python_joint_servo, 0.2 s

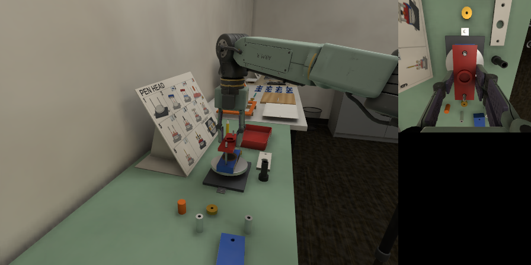R joints -45 107 81 97 72 96 50, 730 -54 925, 0 0 -100, -97 25 0, 41. Torso joints 590. Camera 761 541 1186, 9 -92 -38, -100 -9 -2
arm.servo_j([-0.780, 1.876, 1.421, 1.686, 1.252, 1.678, 0.877])
arm.gripper.move(0.041)
torso.move(0.590)

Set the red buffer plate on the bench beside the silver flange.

arm.servo_j([-0.771, 1.938, 1.361, 1.618, 1.192, 1.751, 0.902])
arm.gripper.move(0.032)
